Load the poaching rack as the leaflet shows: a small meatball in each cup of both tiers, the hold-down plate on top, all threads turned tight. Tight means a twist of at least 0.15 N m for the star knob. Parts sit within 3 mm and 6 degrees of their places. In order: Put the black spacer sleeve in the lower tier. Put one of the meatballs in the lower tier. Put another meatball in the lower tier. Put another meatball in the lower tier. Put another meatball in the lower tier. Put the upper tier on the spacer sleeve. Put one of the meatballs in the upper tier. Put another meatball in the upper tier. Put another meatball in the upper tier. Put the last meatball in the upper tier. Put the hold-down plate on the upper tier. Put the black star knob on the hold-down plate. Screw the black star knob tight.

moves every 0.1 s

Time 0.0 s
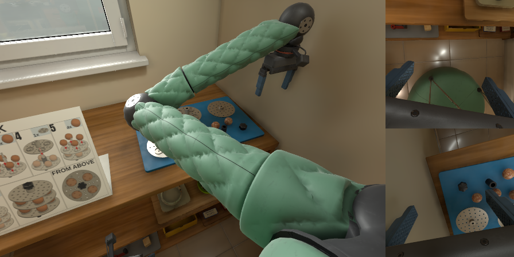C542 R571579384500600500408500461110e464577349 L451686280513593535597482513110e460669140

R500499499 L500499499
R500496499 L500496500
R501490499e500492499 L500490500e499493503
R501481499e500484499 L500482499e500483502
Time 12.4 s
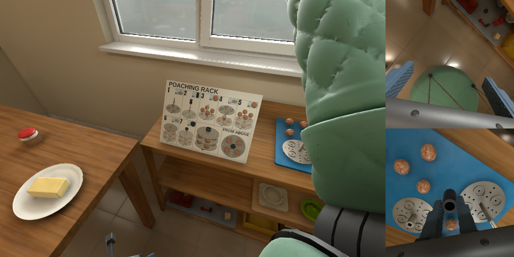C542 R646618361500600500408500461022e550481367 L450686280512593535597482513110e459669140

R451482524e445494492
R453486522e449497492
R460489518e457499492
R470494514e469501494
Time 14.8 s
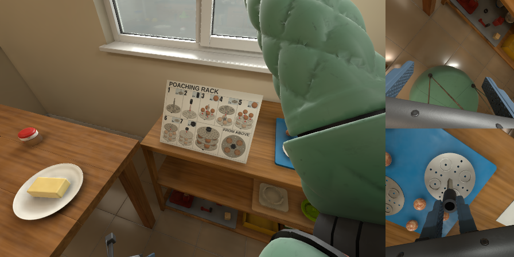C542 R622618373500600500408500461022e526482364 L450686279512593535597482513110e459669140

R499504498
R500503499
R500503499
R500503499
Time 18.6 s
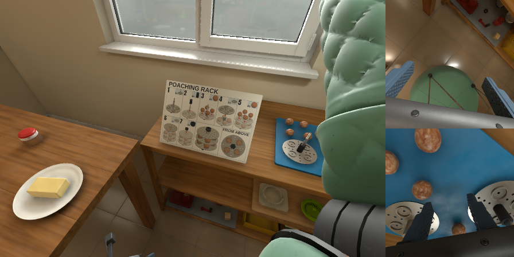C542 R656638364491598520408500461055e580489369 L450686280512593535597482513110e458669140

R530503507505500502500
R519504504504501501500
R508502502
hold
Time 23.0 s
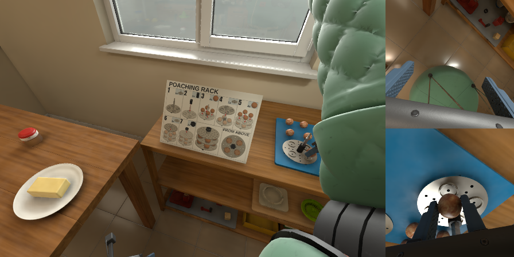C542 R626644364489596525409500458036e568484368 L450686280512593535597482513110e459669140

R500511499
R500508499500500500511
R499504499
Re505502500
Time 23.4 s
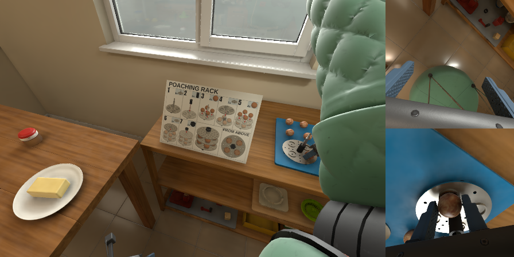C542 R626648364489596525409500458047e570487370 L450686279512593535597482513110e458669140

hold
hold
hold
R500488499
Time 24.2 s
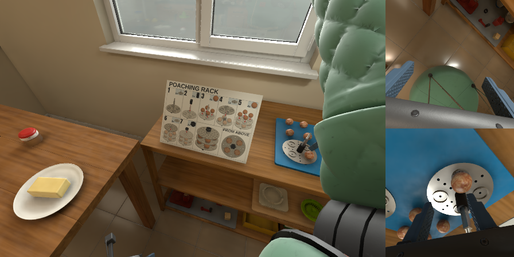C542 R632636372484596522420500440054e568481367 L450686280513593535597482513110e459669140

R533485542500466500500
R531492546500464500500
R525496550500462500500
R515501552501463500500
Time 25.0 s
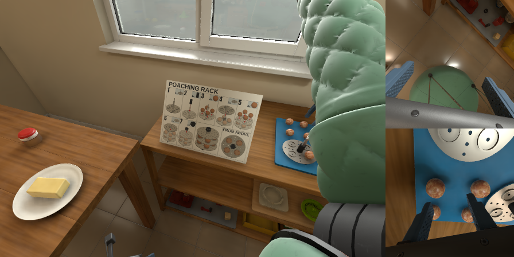C542 R646638411472596498505500400054e574501375 L450686279512593535597482513110e458669139

R500508519501487499500
R500504507
hold
R499498499
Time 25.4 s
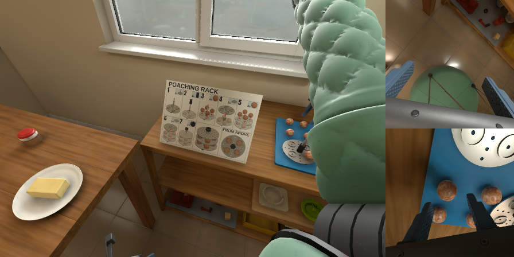C542 R646641416473596495517500401054e574505376 L450686279512593535597482513110e458669139

R499498499500500500500
hold
R500499499
R499504500
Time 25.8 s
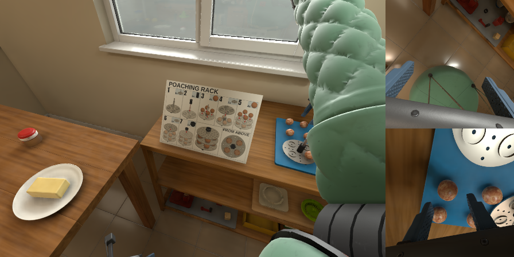C542 R646641416473596495517500401054e574505376 L450686279512593535597482513110e458669139

R499510500
R499516500
R500517500
R499514500
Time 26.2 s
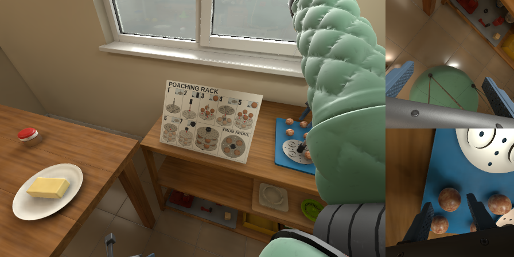C542 R646648417473596495517500401054e576510378 L450686279512593535597482513110e458669139

R499510499
R499505499
hold
hold
R500497499500500500478
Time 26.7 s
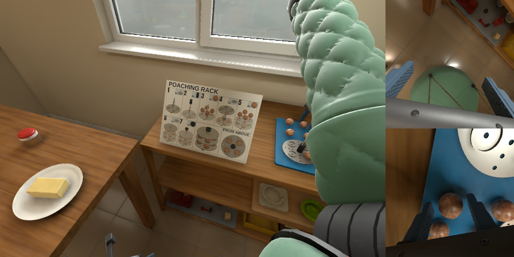C542 R646651417473596495517500401054e576512378 L450686279512593535597482513110e458669139

hold
hold
hold
hold
hold
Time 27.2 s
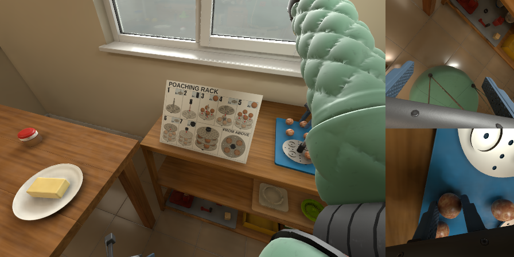C542 R646651417473596495517500401035e576512378 L450686279512593535597482513110e458669139

R499489498
R498479496500499500500
R495469487500497500500e494478494
R491465475500496500500
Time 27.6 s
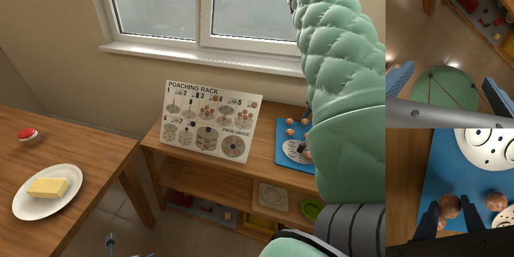C542 R645644415473596495518500402035e574506377 L450686279512593535597482513110e458669139

R486469461500493500500
R483478452500491500500
R481489448500491500500
R481495447500490500500
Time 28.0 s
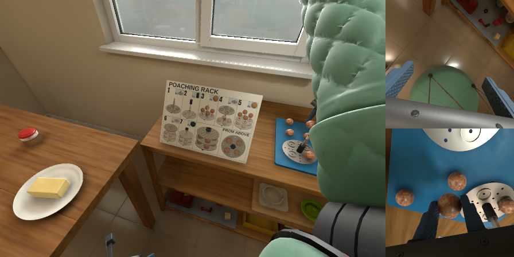C542 R639635397474596493529501404035e569492372 L450687279512593535597482513110e458669139

R483503451499491500500
R484508456499492500500
R488509469499494500500
R493508481500496500500
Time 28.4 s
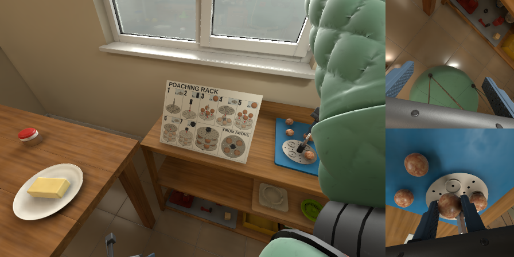C542 R632638380475596489540500408035e568487369 L450687280512593535597482513110e458669140

R497504491
hold
hold
hold
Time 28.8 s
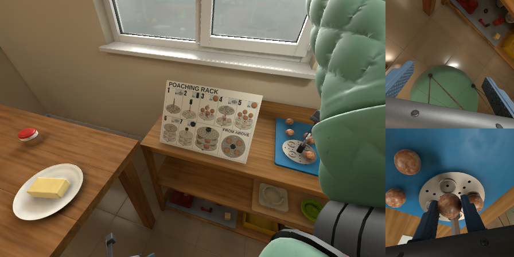C542 R631639378475596489541500409035e569487369 L450687279512593535597482513110e458669139

R499505499e506506502
R499511499
R500514499
R500513498
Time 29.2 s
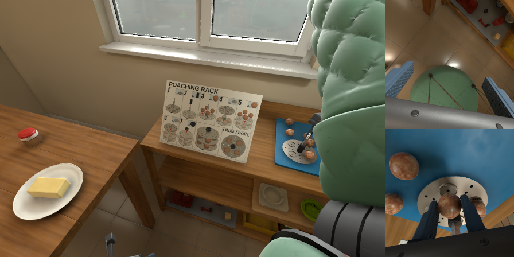C542 R631643378475596489541500409035e571489370 L450686279512593535597482513110e458669140

R499511498500500500500
R499508499500500500512
R499504499
hold
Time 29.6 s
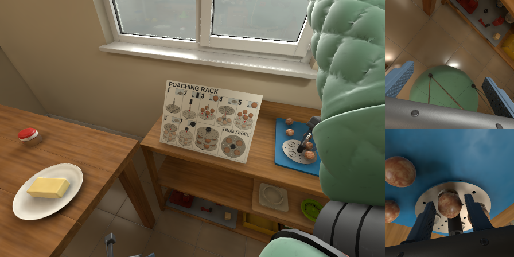C542 R631648377475596489541500409047e573492371 L450686279512593535597482513110e458669139

hold
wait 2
R500490500
R502483503501500498507
R509481515505500489500
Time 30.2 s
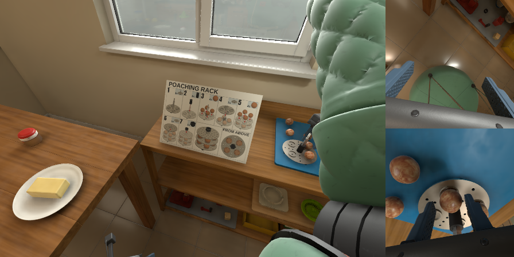C542 R632644379478597490541500409049e571490370 L450686279512593535597482513110e458669139

R515485527509500481500
R518488533511500477500
R518492532510500477500
R515497524508500482500
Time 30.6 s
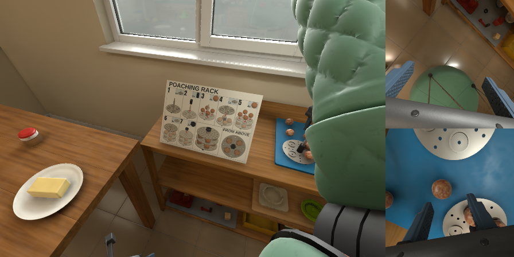C542 R640640392509600504541500409054e560487370 L450686279512593535597482513110e459669140

R509501515505500489500
R505501506503500495500
R501499501501500498500
hold
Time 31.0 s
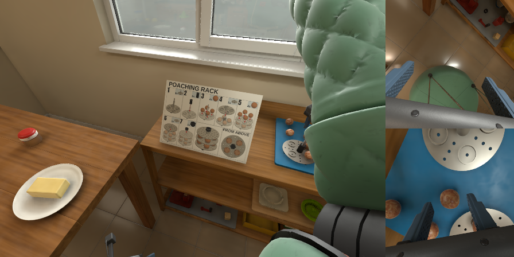C542 R642641395515599507541500409054e558487370 L450686279512593535597482513110e458669139

hold
hold
hold
R500505499
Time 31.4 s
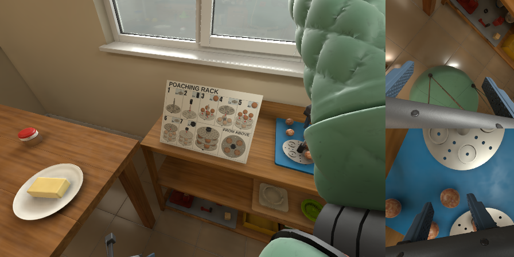C542 R642641395515599507541500409054e558487370 L450686279512593535597482513110e459669139

R499511499
R499516500
R499517500501500499500
R500514499
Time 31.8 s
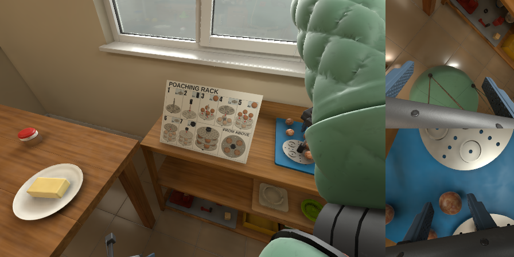C542 R641649395516598507541500409054e562491372 L450686279512593535597482513110e459669139

R500509498
R499504499
R499500499
hold
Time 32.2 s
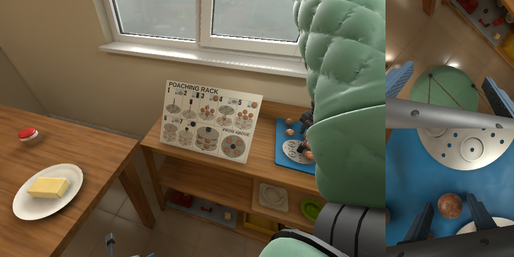C542 R641651395516598507541500409054e564492372 L450686279512593535597482513110e458669139

R500498499500500500478
hold
hold
hold
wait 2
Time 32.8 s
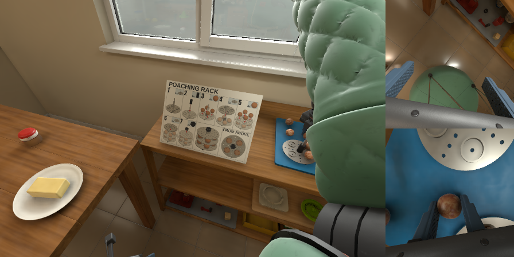C542 R641651396516598507541500409035e564492373 L450686279512593535597482513110e459669139

R499488498
R496477498
R483467497
R468464495
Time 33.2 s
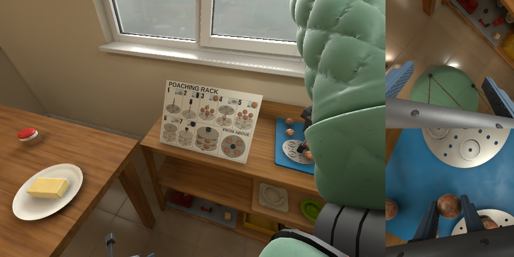C542 R638643395516598507541500409035e558487370 L450686279512593535597482513110e458669139

R455466493
R447473492e451481486
R444477491e449482484
R448480487e452484483
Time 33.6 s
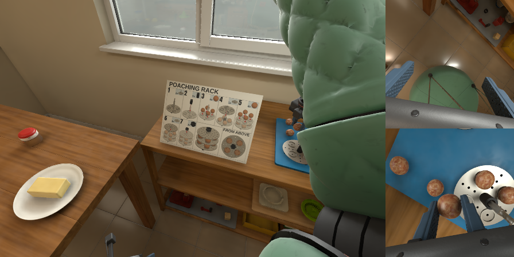C542 R618631392516598507541500409035e538476363 L450687279512593535597482513110e459669140

R464492472e481484485
R483505458
R501516452500500501500e556483493
R512521456e550498503
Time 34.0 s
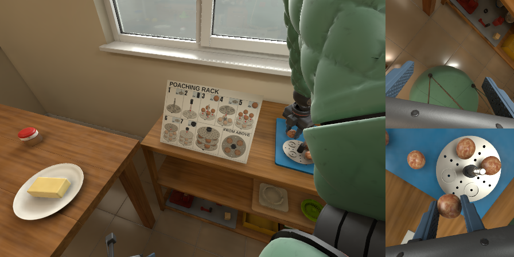C542 R609631380517598507541500409035e546466357 L451686279513593535597482513110e460669140

R512520468e514517514
R506515481e484527519
R500505492e484518512
Re496508505
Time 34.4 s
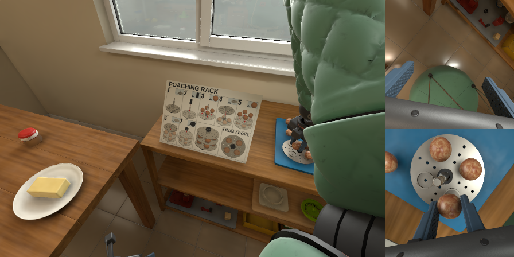C542 R612639369516598507541500409035e545473361 L450687280513593535597482513110e459669140

R501498497
hold
hold
hold
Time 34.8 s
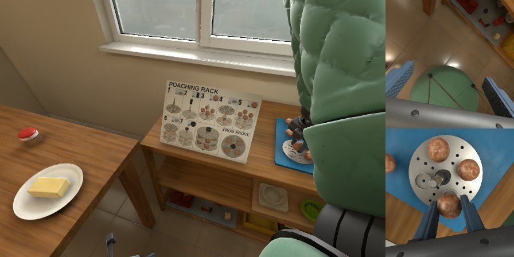C542 R613639369516598507541500409035e545473362 L450686280512593535597482513110e459669140

R498499500
hold
hold
hold
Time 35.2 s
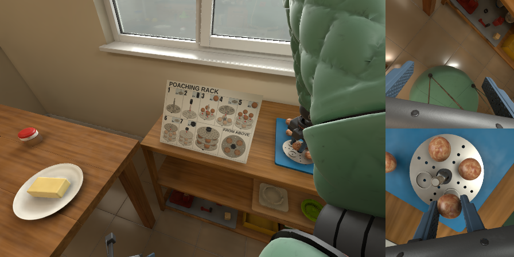C542 R612639369516598507541500409035e546473362 L450686280512593535597482513110e459669140

R500505498
R499511498
R499514498
R499513499
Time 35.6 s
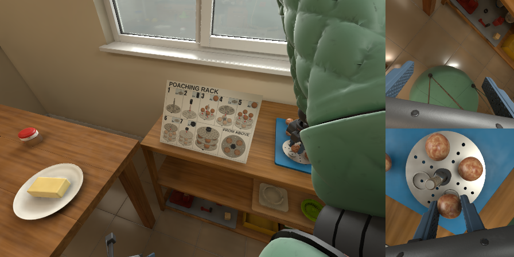C542 R612644369516598507541500409035e544478365 L450686280512593535597482513110e459669140

R500511499e502514509
R500509498500500500512
R500505498
hold
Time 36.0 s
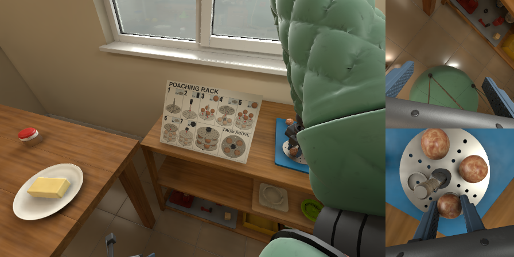C542 R612648369516598507541500409036e544483368 L450687279512593535597482513110e459669140

hold
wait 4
R500498498
hold
hold
